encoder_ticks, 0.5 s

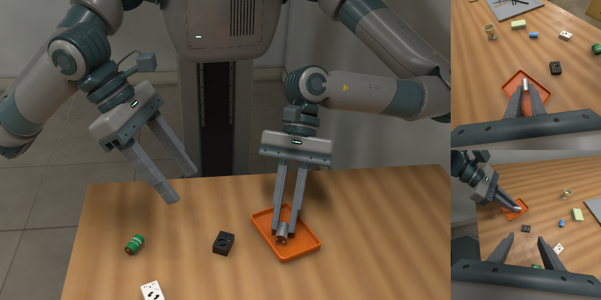R joints 52 36 -30 118 -105 98 -2, 599 -145 131, 27 51 -82, 88 -47 0, 64. L joints 64 31 -74 123 37 -84 61, 620 38 24, 58 -25 -78, -40 -92 0, 19. Torso joints 605. Camera 1169 -151 615, -80 12 -59, 14 99 0
2640,2456,1709,3389,857,3159,2022,64,2776,2398,1203,3448,2472,1088,2741,19,605

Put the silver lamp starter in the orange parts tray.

2640,2456,1709,3389,857,3159,2022,64,2778,2399,1205,3450,2477,1085,2741,32,605
